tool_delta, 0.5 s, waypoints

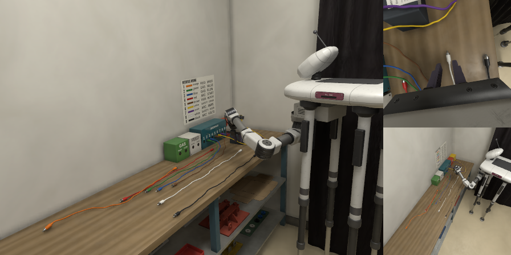R 275 575 1748, 24 90 35, 82 1 -58, 26. Base. Camera 668, -2 26 97, 100 7 0

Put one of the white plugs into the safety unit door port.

R488503518497500504500 B500500500
